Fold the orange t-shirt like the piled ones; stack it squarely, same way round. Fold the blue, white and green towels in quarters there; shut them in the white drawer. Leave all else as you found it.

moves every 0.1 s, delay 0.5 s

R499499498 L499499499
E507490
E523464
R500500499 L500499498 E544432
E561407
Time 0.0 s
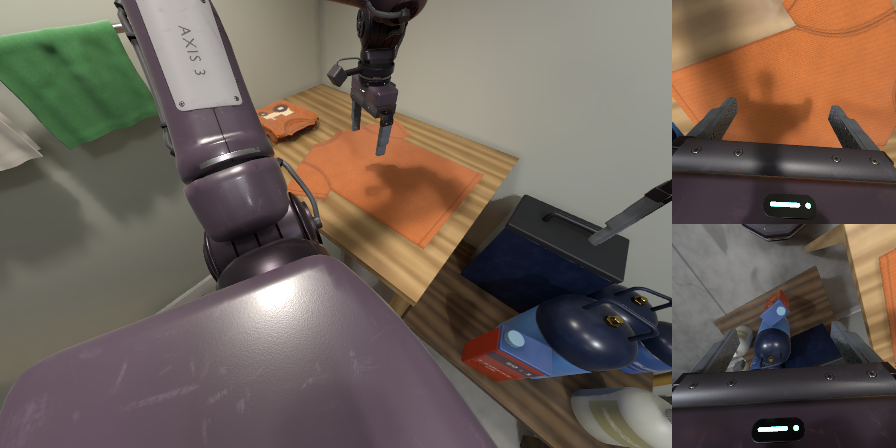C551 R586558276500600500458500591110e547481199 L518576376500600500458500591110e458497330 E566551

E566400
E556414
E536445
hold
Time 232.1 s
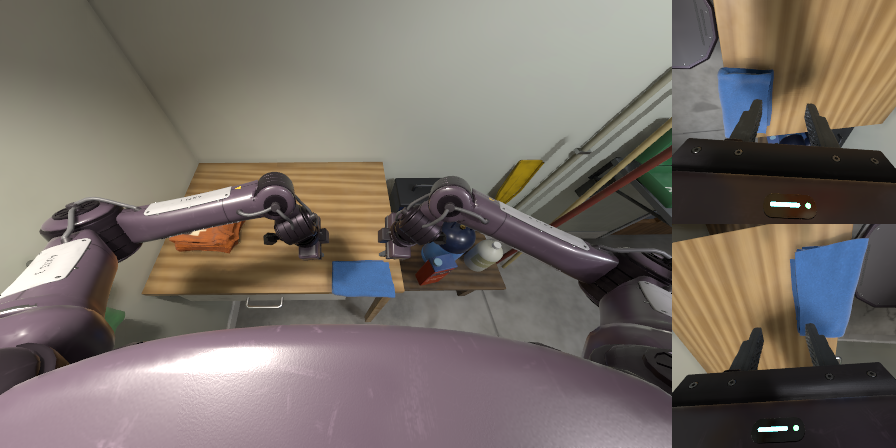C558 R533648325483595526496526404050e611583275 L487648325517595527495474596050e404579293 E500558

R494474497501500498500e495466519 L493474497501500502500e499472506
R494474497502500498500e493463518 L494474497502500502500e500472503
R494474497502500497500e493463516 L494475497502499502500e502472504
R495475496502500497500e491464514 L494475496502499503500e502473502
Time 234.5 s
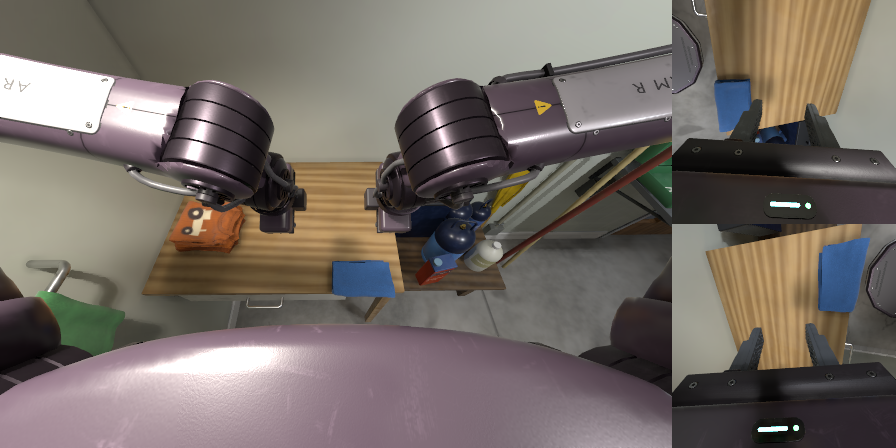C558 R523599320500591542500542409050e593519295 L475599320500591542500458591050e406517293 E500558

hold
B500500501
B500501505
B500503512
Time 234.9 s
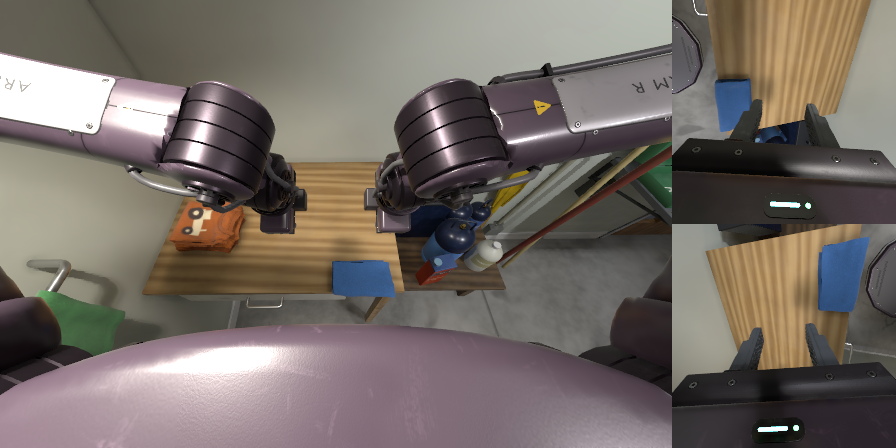C558 R523599320500591542500542409050e593519296 L476599320500591542500458591050e406517294 E500558

B499505519
B499507526
B500509533
B500511539
B499512545
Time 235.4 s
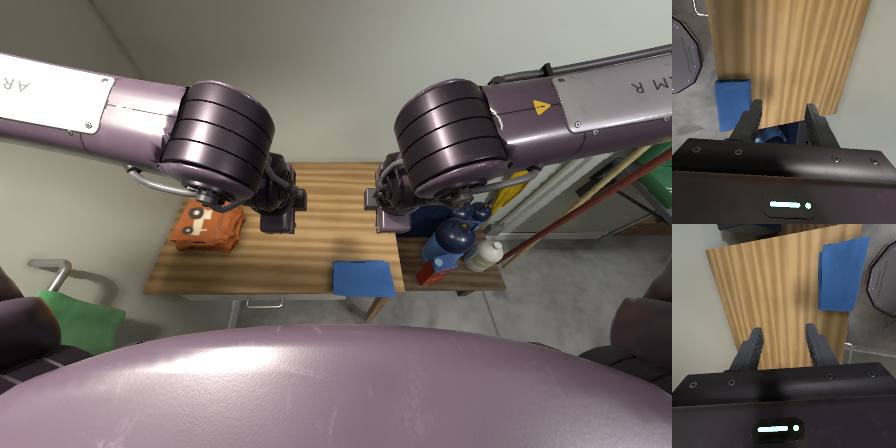C558 R523599320500591542500542409050e591519296 L476599320500591542500458591050e405517293 E500558

B498513550
B498515555
B498516560
B498517565
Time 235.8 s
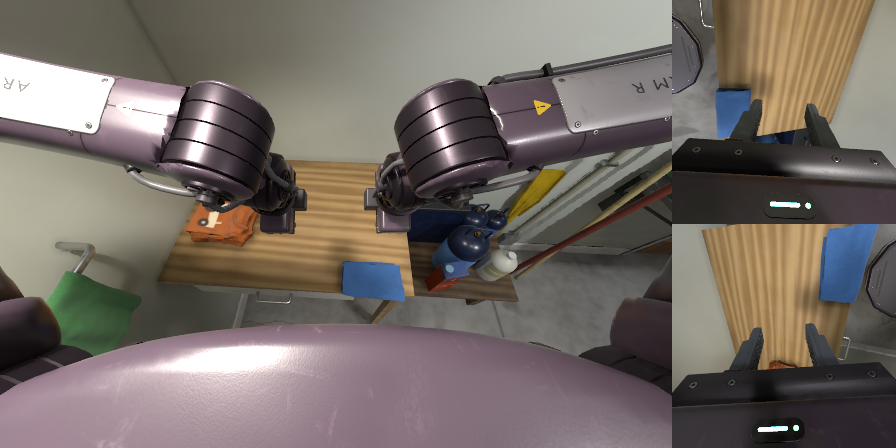C558 R523599320500591542500542409050e592519296 L476599320500591542500458591050e405517294 E500558

B498518569
B498519572
B498520575
B498521578
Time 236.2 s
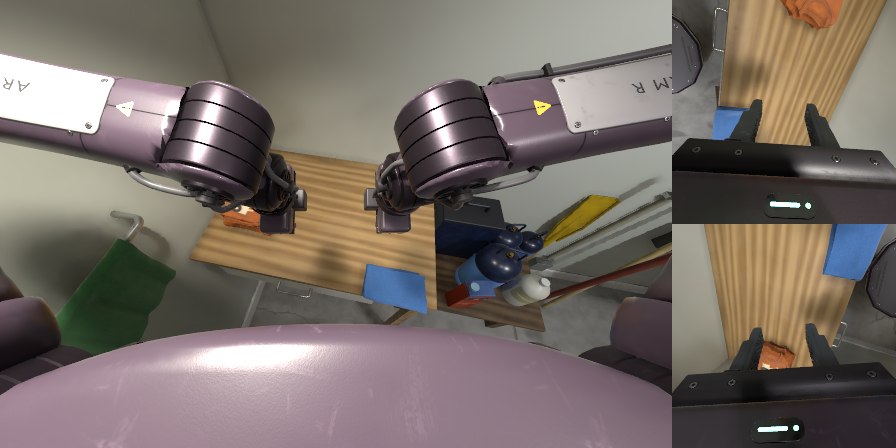C558 R523599320500591542500542409050e592519295 L476599320500591542500458591050e406517293 E500558

B498521580
B497522581
B497522582
B497522582
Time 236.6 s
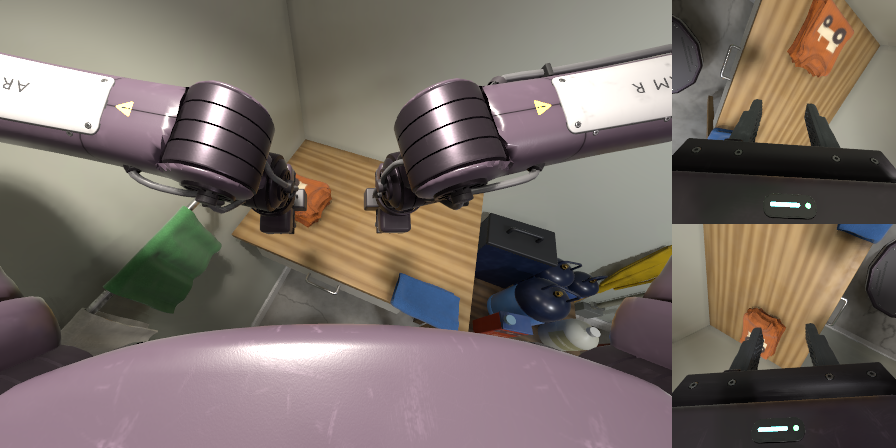C558 R523599320500591542500542409050e593519295 L476599320500591542500458591050e406517293 E500558

B498521582
B498521581
B497521579
B497521577
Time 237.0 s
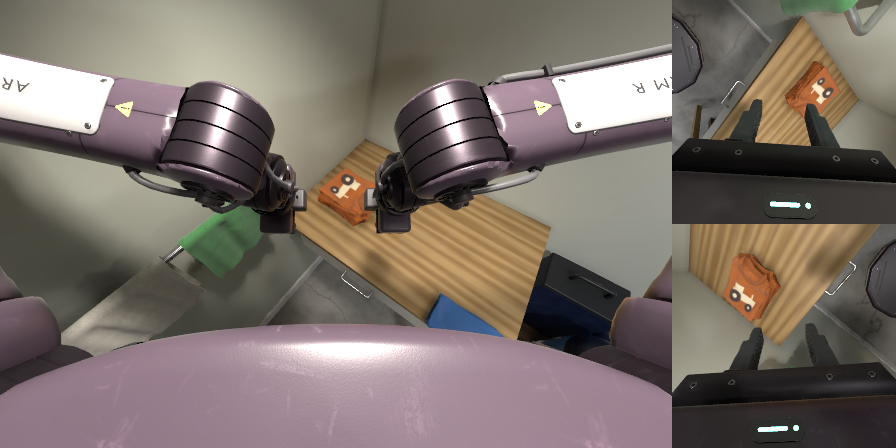C558 R523599320500591542500542409050e593519295 L476599320500591542500458591050e406517293 E500558

B498520575
B498519572
B498518569
B498517565
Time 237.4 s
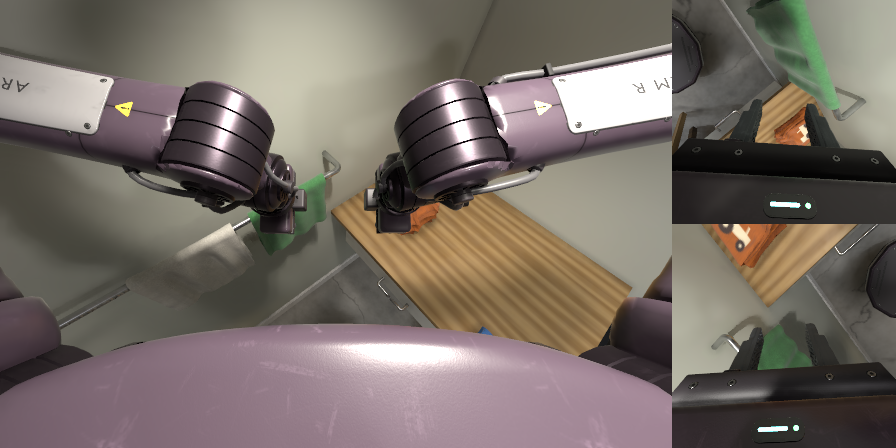C558 R523599320500591542500542409050e593519295 L476599320500591542500458591050e406517293 E500558

B498516560
B499515555
B499513550
B499511544
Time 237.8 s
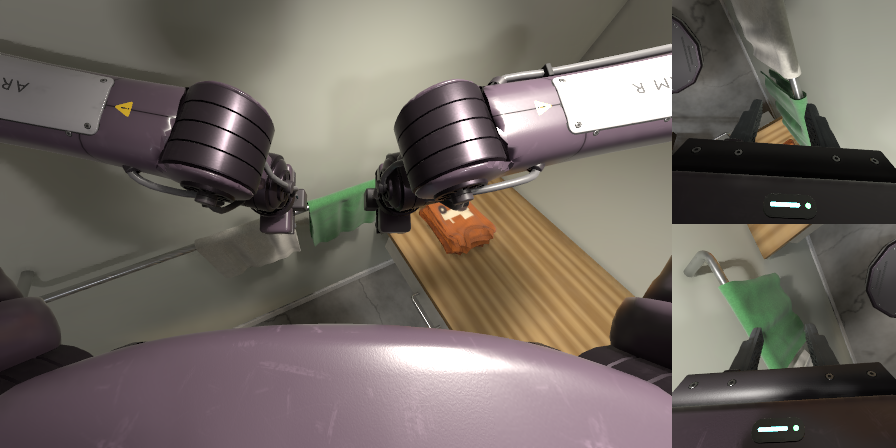C558 R523599320500591542500542409050e593519295 L476599320500591542500458591050e406517293 E500558

B499510538
B499508531
B500507525
B500505519
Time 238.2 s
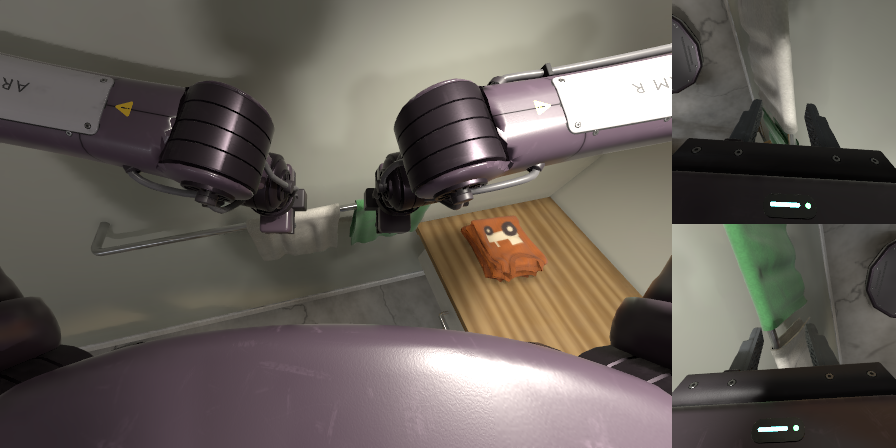C558 R523599320500591542500542409050e593519295 L476599320500591542500458591050e406517293 E500558

B500503512
B500501506
hold
hold
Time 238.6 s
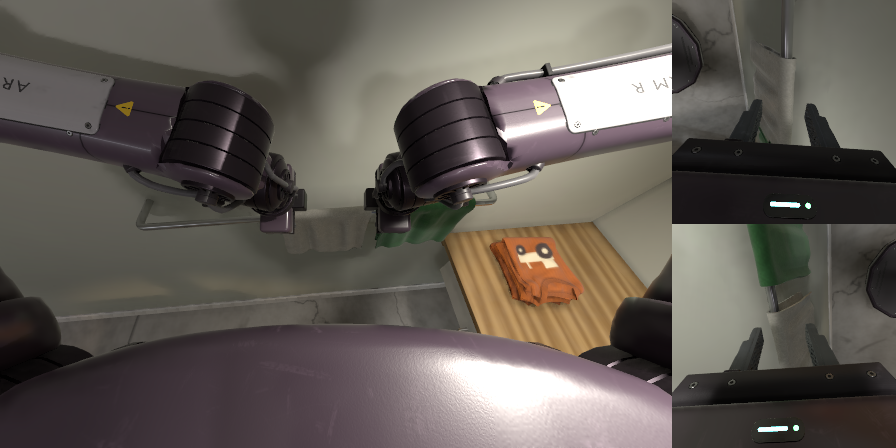C558 R523599320500591542500542409050e593519295 L476599320500591542500458591050e407517293 E500558

hold
hold
hold
R500500502498500500500 L500500502498500500500
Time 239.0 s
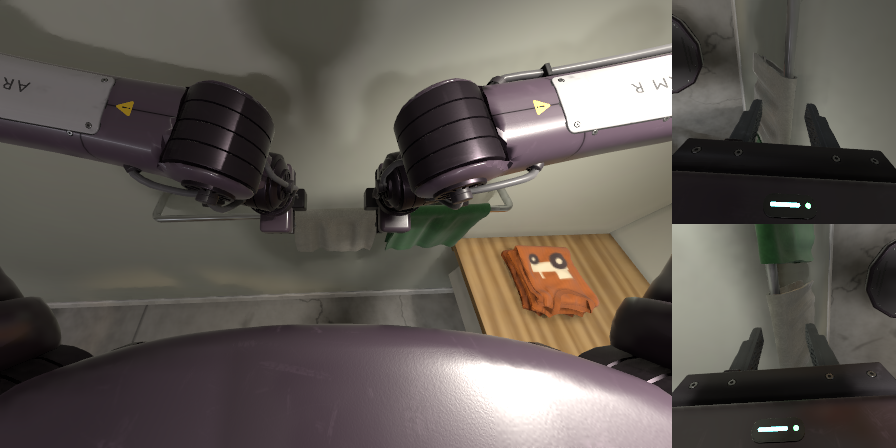C558 R523599320500591542501542409050e593519295 L476599320500591542500458591050e407517293 E500558

R501501505496500500500e503498497 L500501505496500500500e499498498
R502503508494500500500e502496497 L501503507494500500500e500496498
R502503509493500500500e501497498 L502503507493499500500e501498499
R501505509493499500500e498496499 L502505507493499499500e502499500
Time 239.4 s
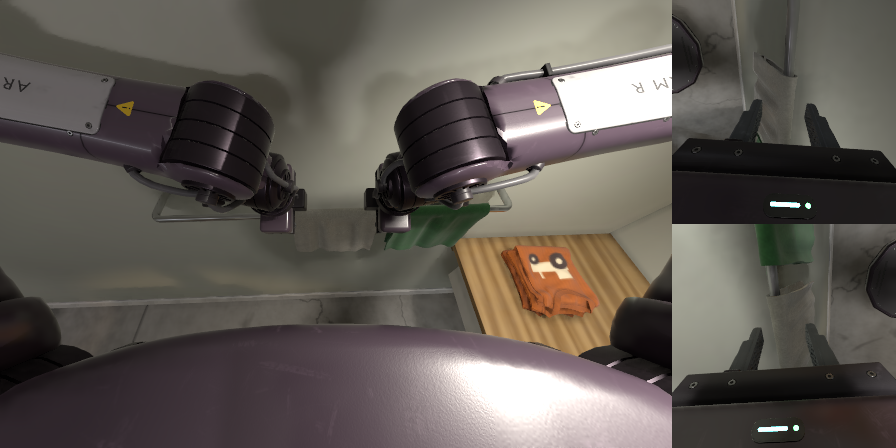C558 R523599320500591542500542409050e592519295 L476599320500591542500458591050e406517293 E500558

R500506509493499500500e496493499 L501506508493499499500e503499501
R500506509493499500500e493492500 L500507508493499500500e505499503
R500508509493499500500e492494501 L500508507493500500500e506500504
R500509508494499500500 L501509506494500500500e507500504
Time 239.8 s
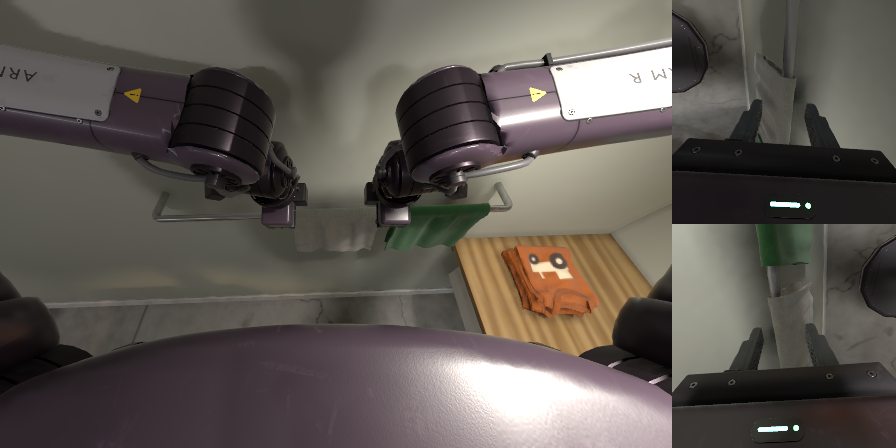C558 R523600323500593537500537407050e594518295 L476600322500593537500463593050e406516293 E500558

R500509506495499500500 L501509505494499500500e507500504
R501509504495499500500 L501508504495499500500e507499504
R501508503496499500500 L501507503497499500500e506499503
R500504501 L500504501e504500502
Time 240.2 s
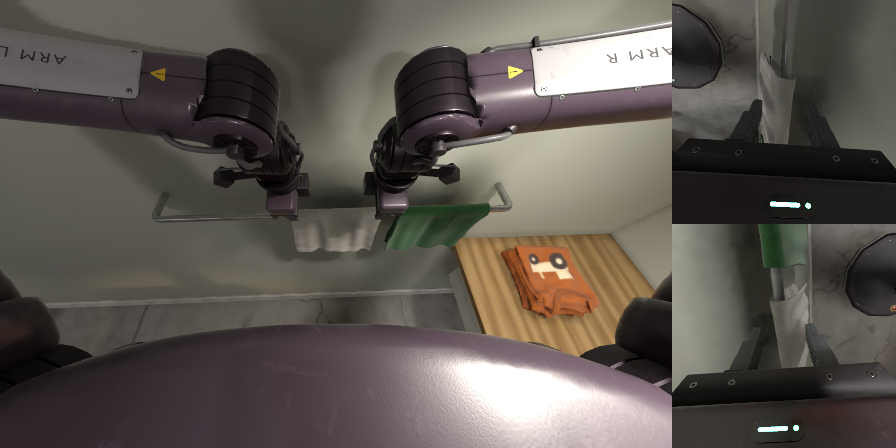C558 R524603327500597526502526403050e592515294 L476603326500597526498474596050e408516293 E500558

Le501500501
hold
hold
hold
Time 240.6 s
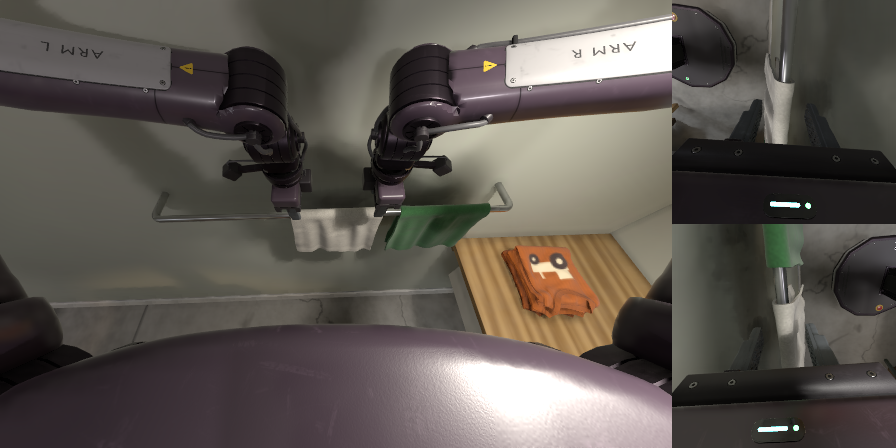C558 R524607331500599517503517402050e590516295 L477607329500599517497483599050e411515295 E500558

hold
R500500500 L500500500
R500500500
hold
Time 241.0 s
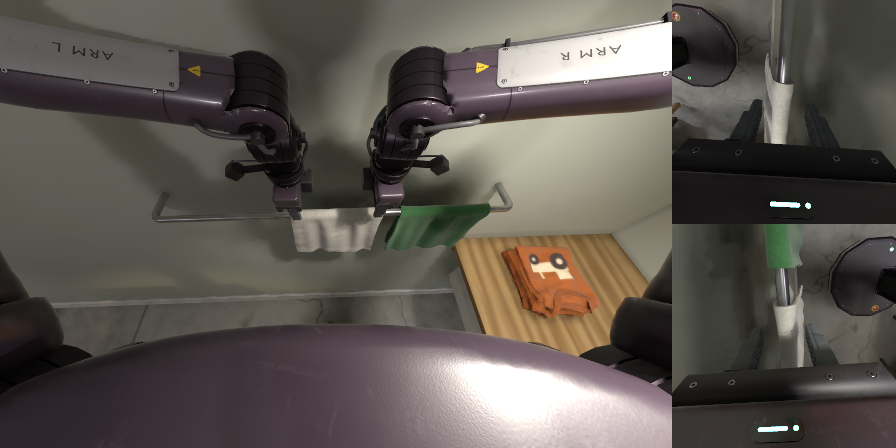C558 R524608331500599516504516401050e590517296 L477608330500599516497484599050e411515295 E500558

hold
R500502499 L500503499
R500506500500500499497 L500507500500500500497
R500510500 L500510500
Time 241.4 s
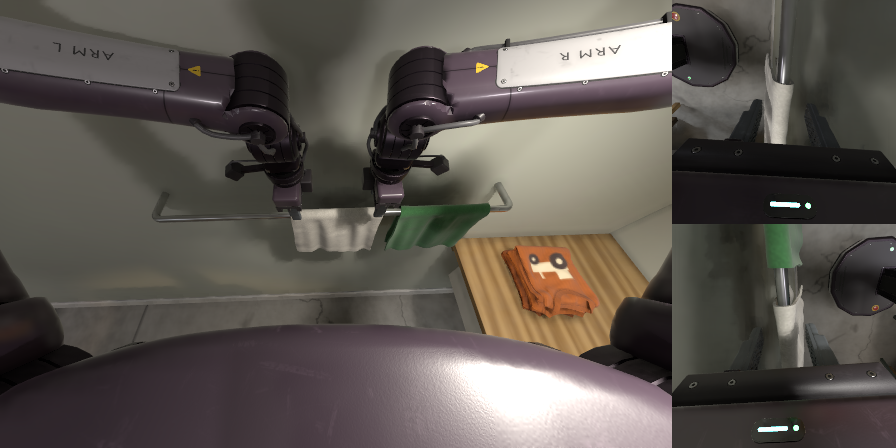C558 R524608332500599516504516401050e589517296 L477608330500599516497484599050e411515295 E500558

R500512500 L500511500
R500512501 L500512501
R500512500500500501497 L500512501
R501512500 L500512500
